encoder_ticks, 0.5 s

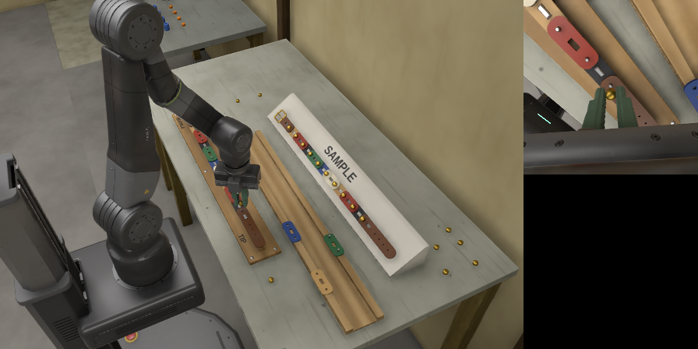R joints -22 23 123 0 34 -32, 345 45 73, 0 0 -100, 82 -58 0, 12. Torso joints 477. Base. Camera 83 -791 1020, 26 67 -70, 91 -41 -5
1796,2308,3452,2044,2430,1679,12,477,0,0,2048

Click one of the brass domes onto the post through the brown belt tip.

1796,2357,3462,2043,2371,1681,0,477,0,0,2048
